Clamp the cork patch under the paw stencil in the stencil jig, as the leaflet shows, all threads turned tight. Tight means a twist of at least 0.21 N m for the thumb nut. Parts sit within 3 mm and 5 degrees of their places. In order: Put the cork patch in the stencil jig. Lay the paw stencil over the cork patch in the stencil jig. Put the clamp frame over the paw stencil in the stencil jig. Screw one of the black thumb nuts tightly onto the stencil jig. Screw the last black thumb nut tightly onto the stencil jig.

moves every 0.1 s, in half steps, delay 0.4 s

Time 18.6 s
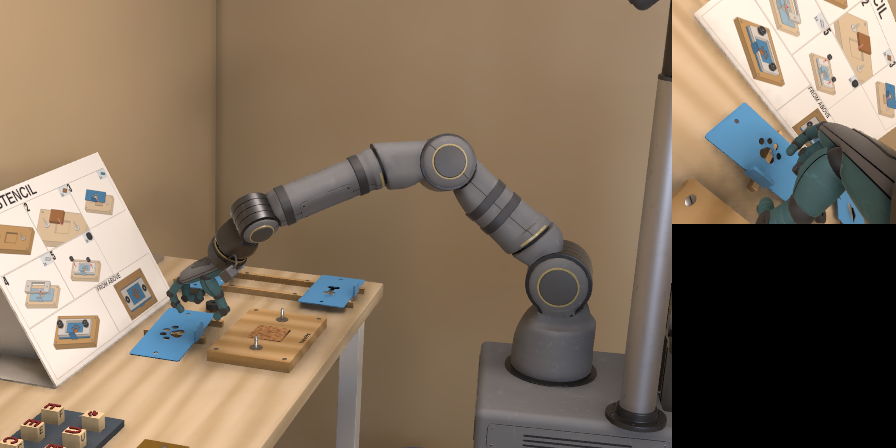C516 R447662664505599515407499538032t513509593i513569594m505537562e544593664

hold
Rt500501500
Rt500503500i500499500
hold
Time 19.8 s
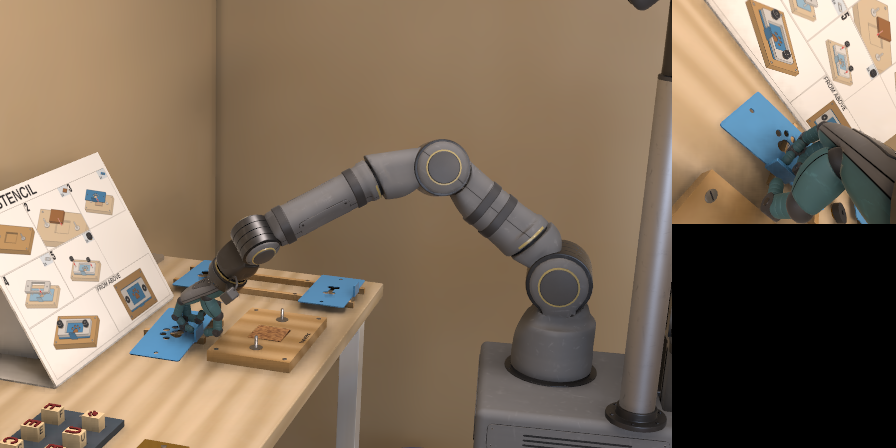C516 R448669664504599514407498538008t514523591i515552592m505537562e543594664

Rt500503500i501495500
Rt500504500
Rt500504500
Rt500503498i500497498
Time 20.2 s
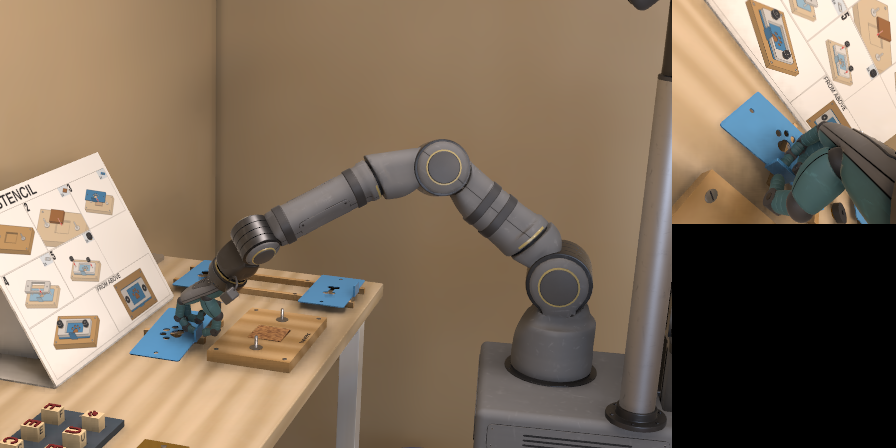C516 R448669664504599514407498538003t515526591i515547592m505537562e543594664

Rt501510494i502490493m500500498
Rt502516489i503484487m500500497
Rt503518488i504483486
R500490503t503519488i505482485m500500497
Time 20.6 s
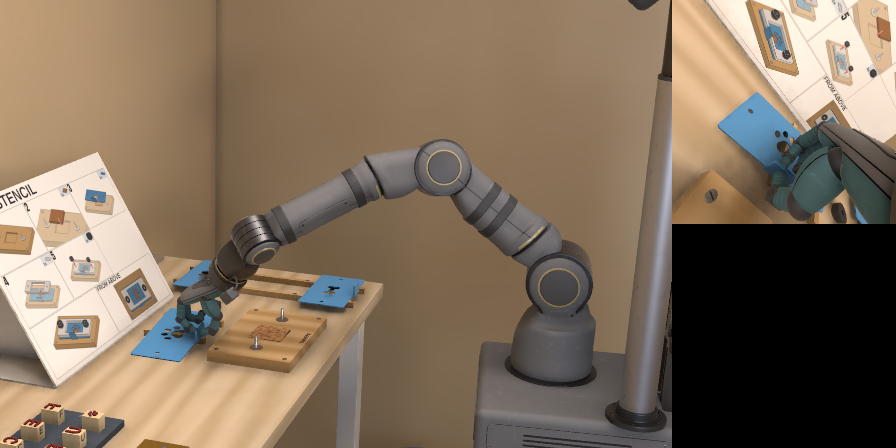C516 R448669664504599514407498538000t515530591i516544592m505537562e543594664

R499478502i504482485
R499456502m500500497
R500440500
R502428501
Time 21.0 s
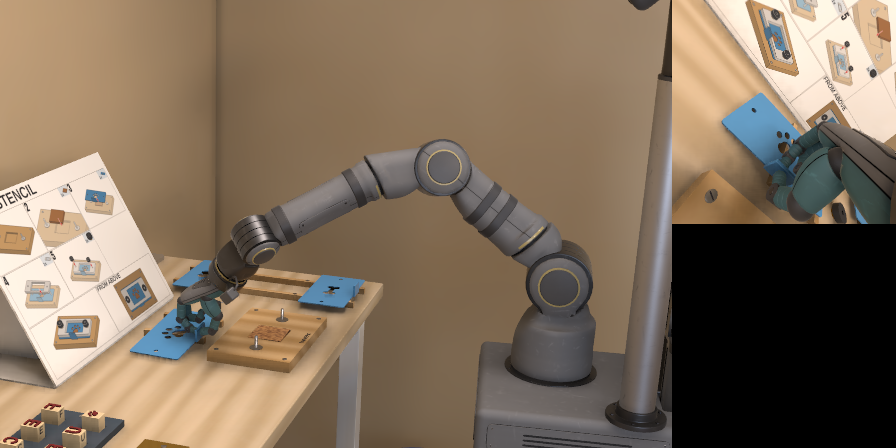C516 R448669664504599514407498538000t515531590i516543592m505537559e543594664

R502428501m500500498
R500440500
R502456501e506496508
R502476501m500500498e502500507
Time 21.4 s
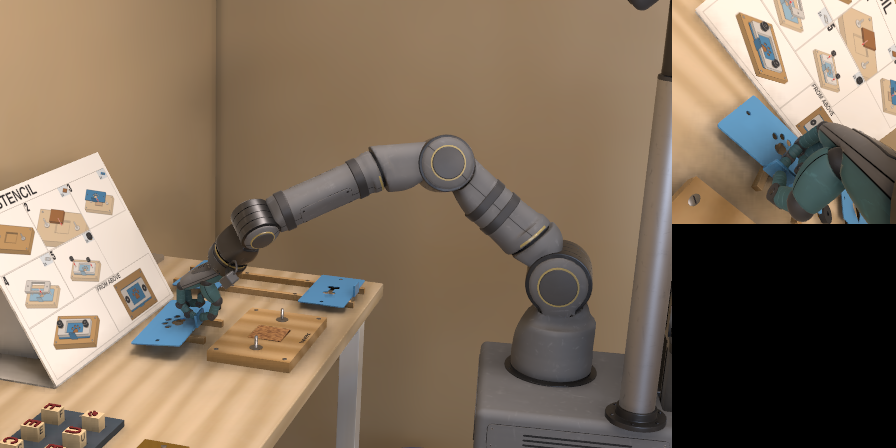C516 R448659665504599514407498538000t514531590i516543592m505537556e545592664

Re500500506
hold
R499498502
Rm500501499
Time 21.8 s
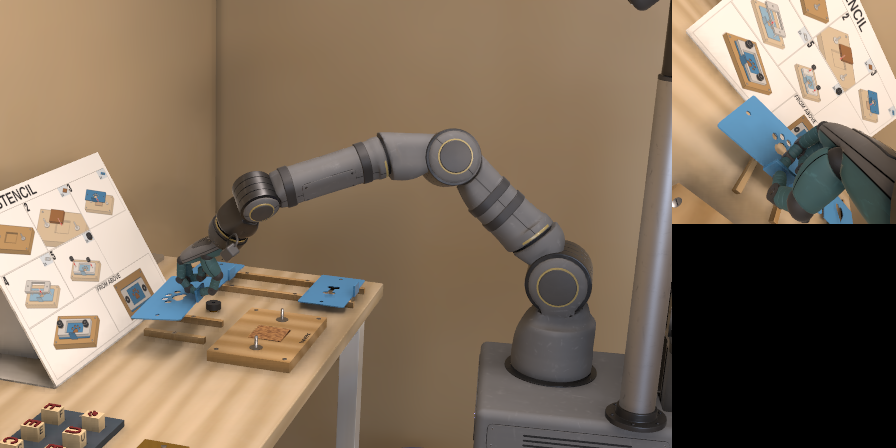C516 R448651664504599514407499538000t514531590i516543592m505537555e547590665

hold
R504500501
R530500502497500503500
R563498504495500506500
R605496507494500510500
R634498507491498513500
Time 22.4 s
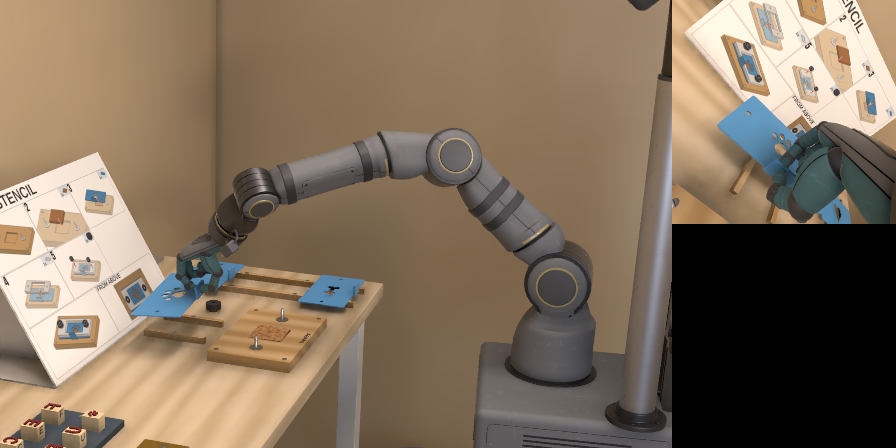C516 R448650664504599514407499538000t514531590i516543592m505538553e547590665

R651500506490498515500
R648504506491500513500
R618524507492500509500
R580546506495500506500
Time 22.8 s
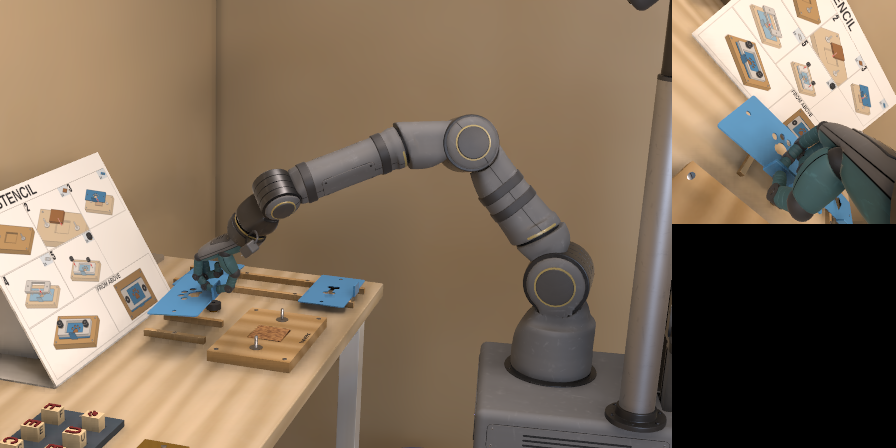C516 R460650665499599511407495538000t514531590i516543592m505538553e563578664

R540556503
R516548500
R503530500498500499500
hold
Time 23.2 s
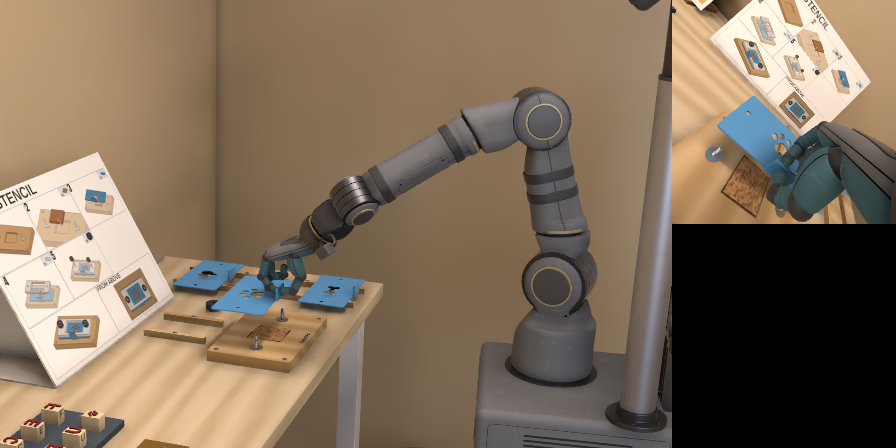C516 R483651665491599507408489537000t514531590i516543592m505538553e581571658

hold
hold
R497504500
R497512500
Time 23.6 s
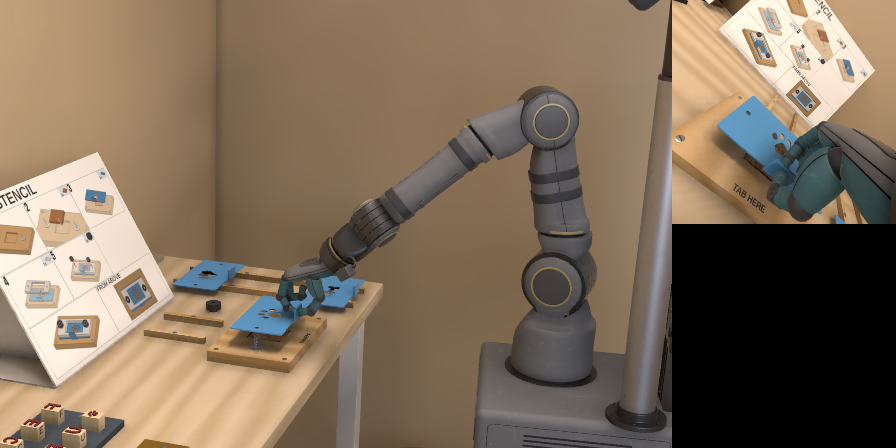C516 R488660665490599505408489537000t514531590i516543592m505538553e582571658

R497516500
R499514502
R499508502
hold
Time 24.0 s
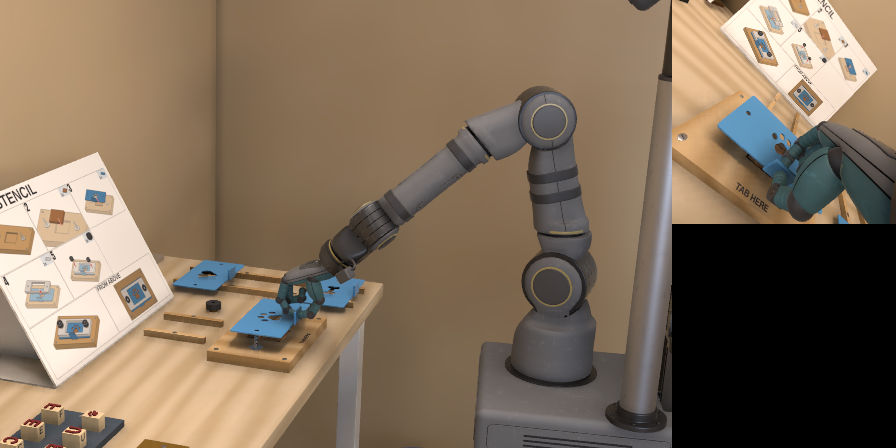C516 R488661665490599505408489537000t514531590i516543592m505538553e581572658

R499500502502500501500
hold
hold
hold
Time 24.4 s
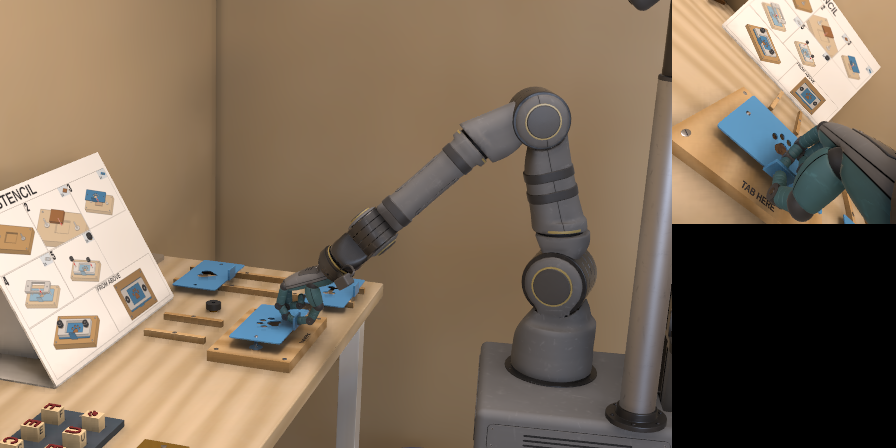C516 R487663665490599505408489537000t514531590i516543592m505538553e579572659

R500508500
R502516501499500502500
R502522501
R502522501
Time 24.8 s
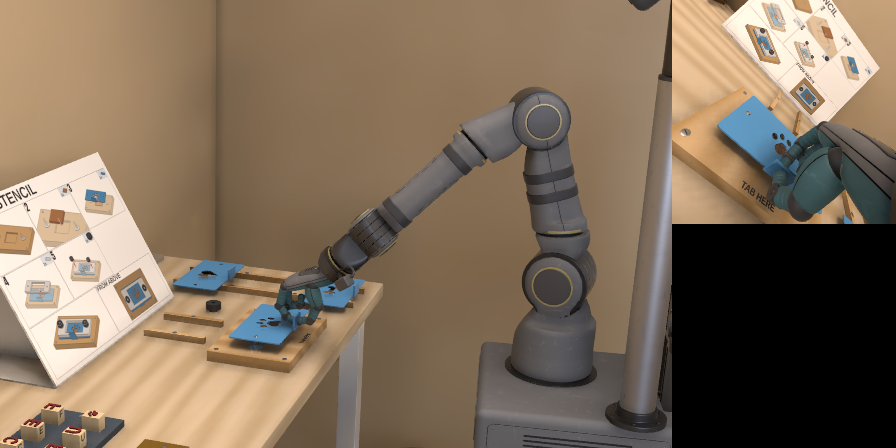C516 R487663665490599506408488537000t514531590i516543592m505538553e579572659

R500514500498500499500
R499506502
hold
hold
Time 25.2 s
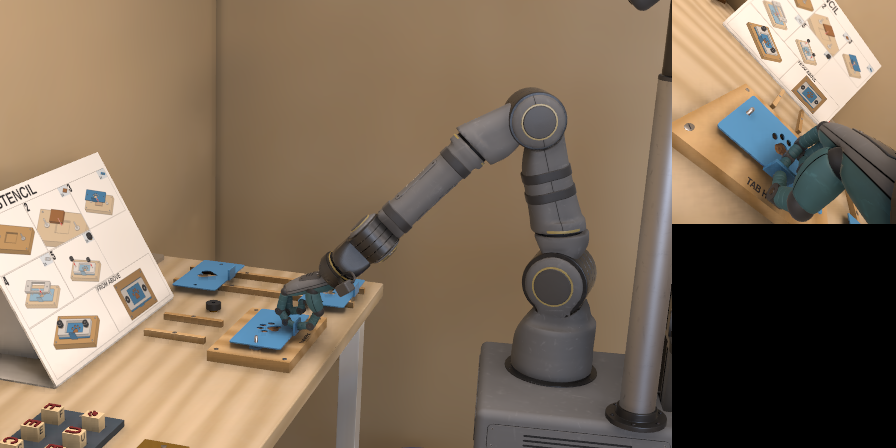C516 R488666665489599505408488537000t514531590i516543592m505538553e578572659

hold
Rt502514492i503485488
Rt501505498i501494497
Rt500499500i500501500
Rt500498500
Rt500498500i500502500
Rt500497500i500503500
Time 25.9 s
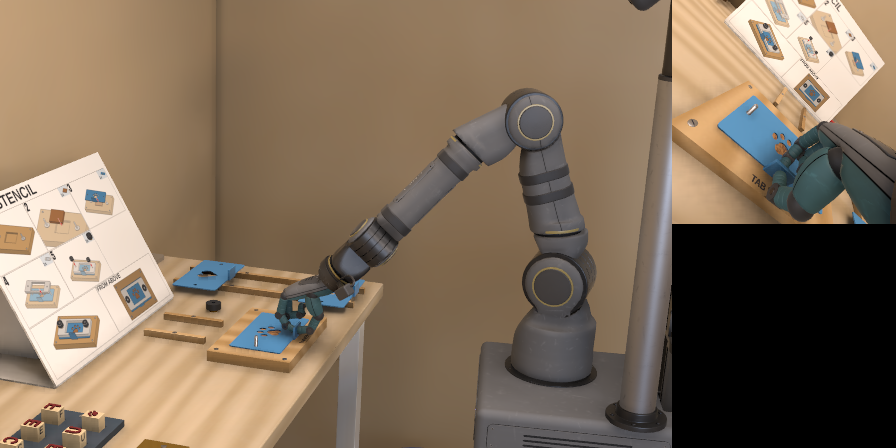C516 R487667665490599505408489537000t514531590i516543592m505538553e577573660

Rt500494500i499508500m500500502
Rt499490501i498513500m500499505
Rt499493501m500498506
Rt500498500i499506500m500499506
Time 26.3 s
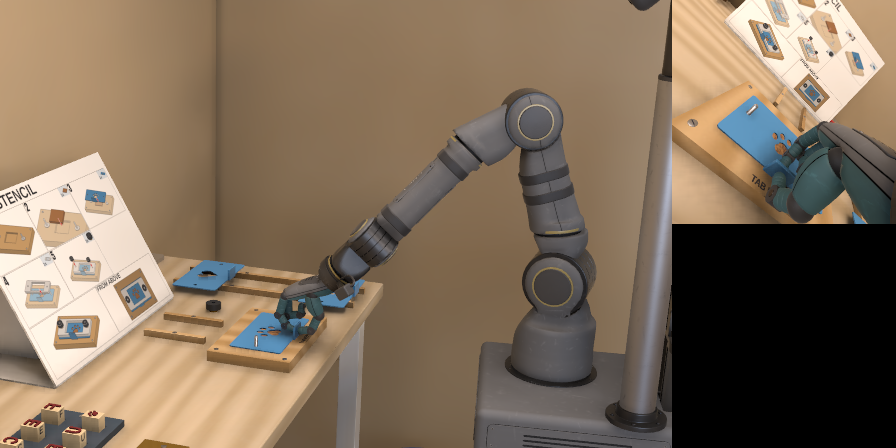C516 R487667665490599505408489537000t514528591i516545592m505538553e577573660

R500496500i500502499m500500505
R499476502i500500499
R500450503
R500428503m500500501
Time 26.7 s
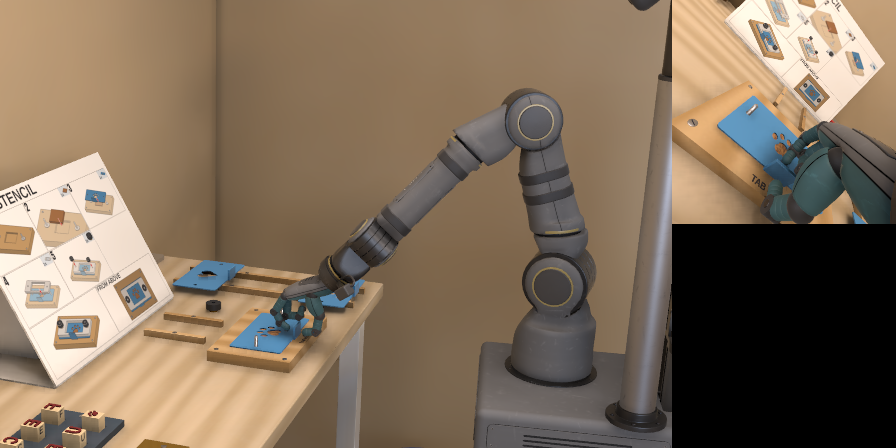C516 R487667665490599505408489537013t514520591i514557592m505536558e577573660

R500424500
R499434502
R498452499
R500474500
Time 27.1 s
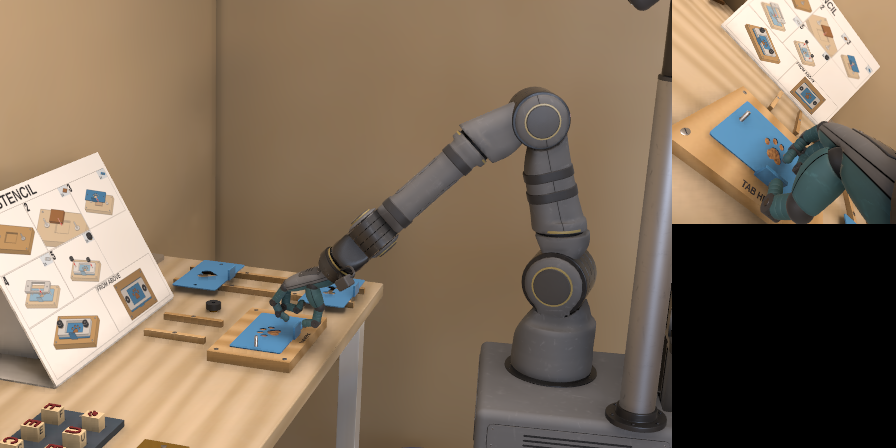C516 R488660665489599505408489537012t514522591i514557591m505536562e582571658

R500490500
hold
hold
R499500502
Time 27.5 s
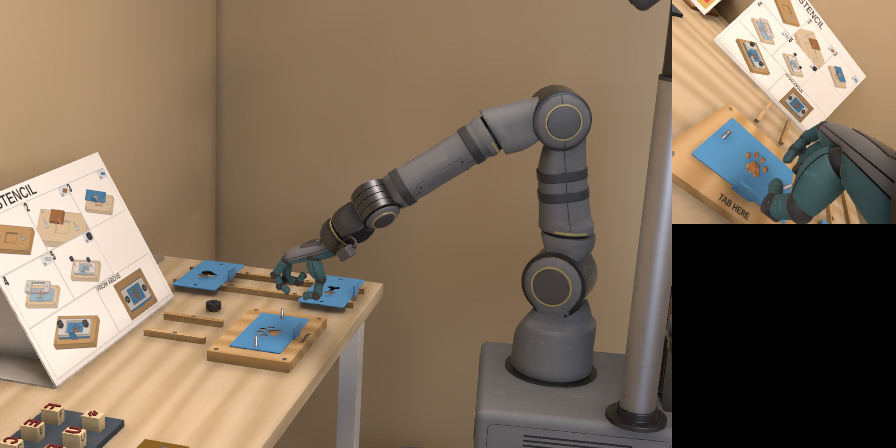C516 R488650665489599505408488537012t514522591i514557591m505536562e587571655

hold
B503502498
B513507494
B528513487
B541519481
B550523477
B553525476
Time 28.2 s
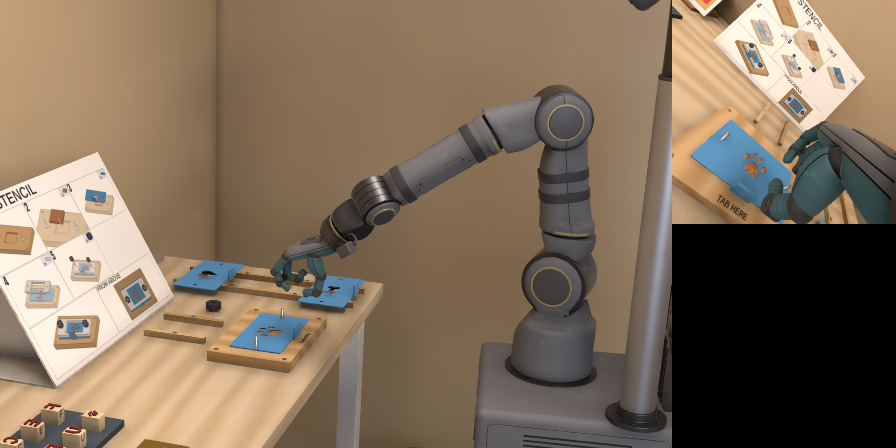C516 R487650665489599505408488538012t514522591i514557591m505536562e585571655

B551524476
B543521479
B531516484
B517509492
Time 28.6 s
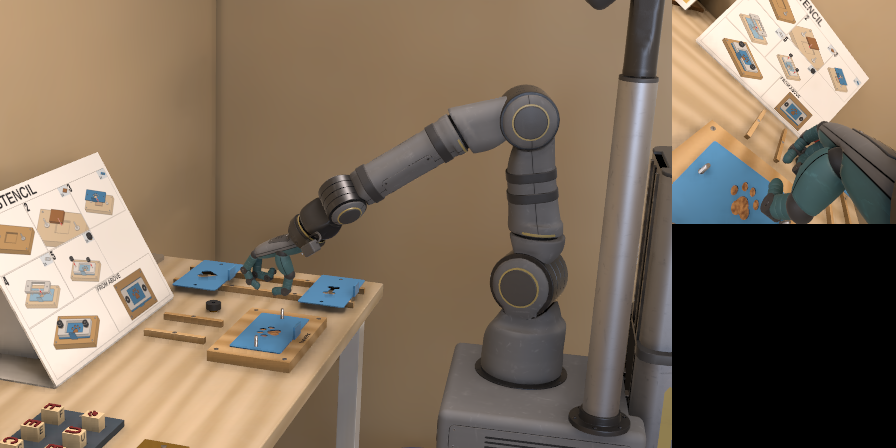C516 R472650667490599505410489542012t514522591i514557591m505536562e571571652

B511502497
B518499500
B532499500
B542500500
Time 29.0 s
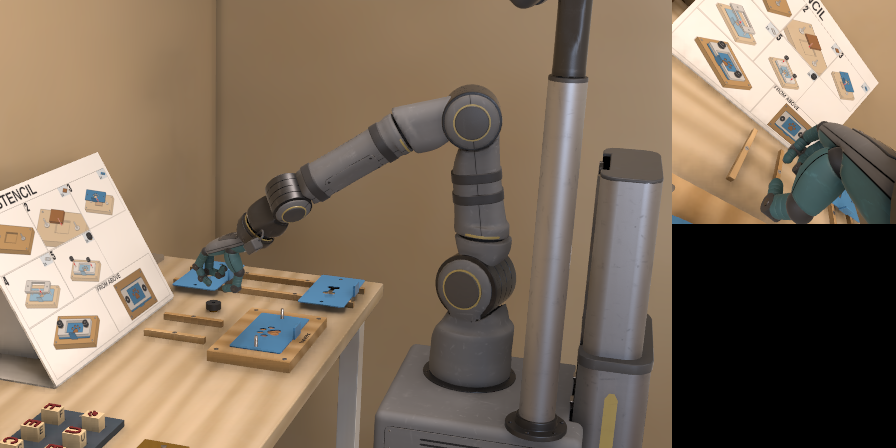C516 R452651669490599506413489548012t514522591i514557591m505536562e550571648

B539500500
B525500500
hold
hold
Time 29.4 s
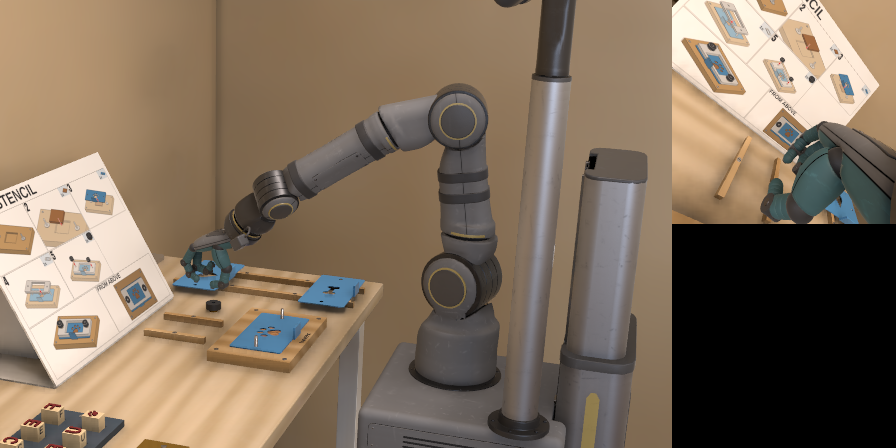C516 R444650672490599506413488548012t514522591i514557591m505536562e539571651

hold
hold
hold
hold
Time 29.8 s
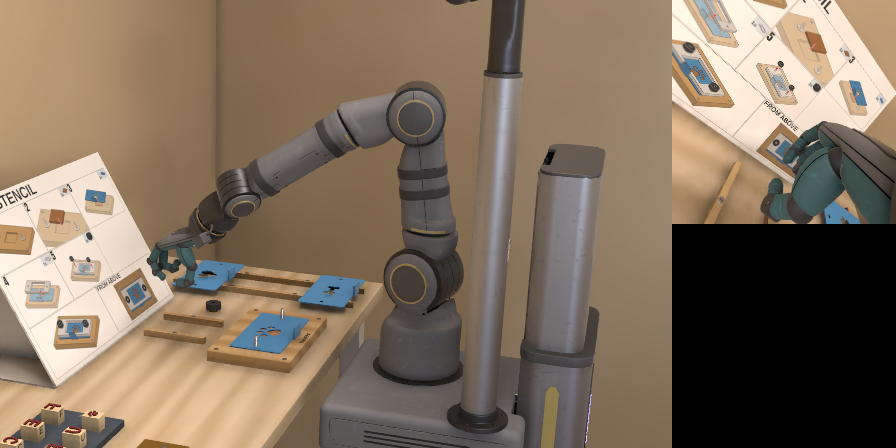C516 R435650675490599506413489548012t514522591i514557591m505536562e533571653

hold
R496494529501500498500
R496486560503500497500
R492476601504498495500
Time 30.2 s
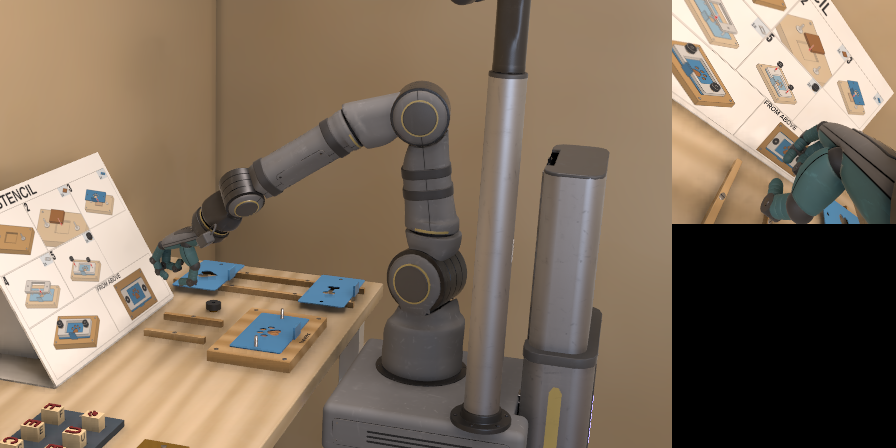C516 R436650674490599506413489548012t514522591i514557591m505536562e534571653

R489470626507498495500
R486468641508496494500
R484468647509496492500
R478476648511494491500
R468484647511492491500
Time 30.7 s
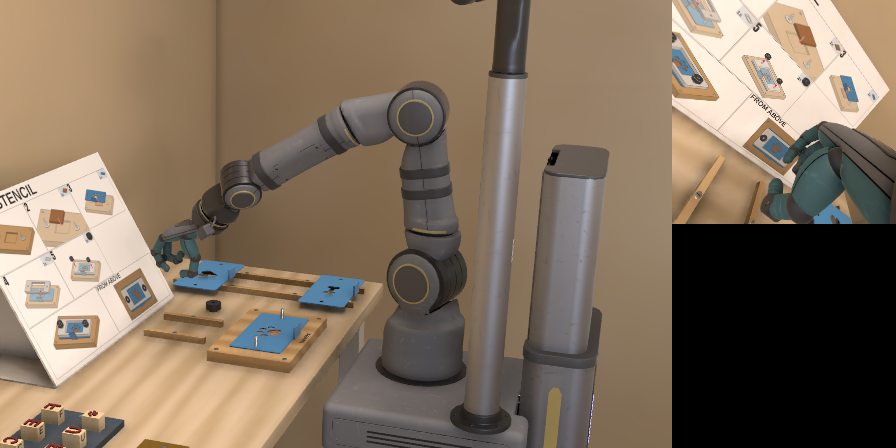C516 R435647686492599507412490547012t514522591i514557591m505536562e531571656

R456498642511488491500
R445510640511484491500
R434522634511480491500
R427532627509478489500
